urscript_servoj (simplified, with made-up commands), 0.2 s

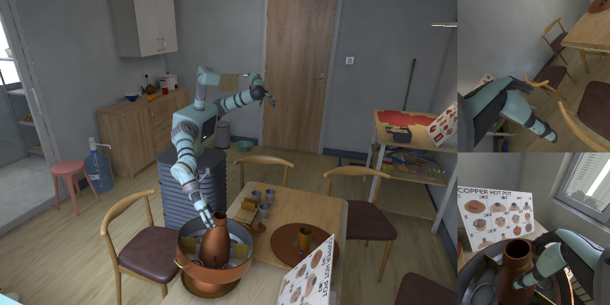R joints 50 54 57 64 48 -109 50, 489 -720 1024, 39 23 -89, 50 -87 -1, 74, tips 12 -4 105, 18 82 106, 4 82 105. L joints 125 16 88 123 35 145 9, 350 445 1128, 0 0 -100, -100 9 0, 81, tips 13 10 103, 18 -89 104, 3 -90 105. Torso joints 206. Base. Camera 876 -1447 1658, -36 83 -42, 92 39 -1
right: servoj([0.8671, 0.9398, 0.9959, 1.1250, 0.8401, -1.9078, 0.8686])
right: rq_move(22)
right: set_thumb([0.012, -0.004, 0.105])
right: set_index([0.018, 0.082, 0.106])
right: set_middle([0.004, 0.082, 0.105])
left: servoj([2.1845, 0.2805, 1.5369, 2.1441, 0.6193, 2.5224, 0.1517])
left: rq_move(0)
left: set_thumb([0.013, 0.010, 0.103])
left: set_index([0.018, -0.089, 0.104])
left: set_middle([0.003, -0.090, 0.105])
set_torso([0.206])
set_base([0.000, 0.000, 0.0000])

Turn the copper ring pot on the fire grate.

right: servoj([0.8717, 0.9367, 0.9740, 1.0978, 0.8412, -1.8803, 0.8343])
right: rq_move(23)
right: set_index([0.018, 0.082, 0.105])
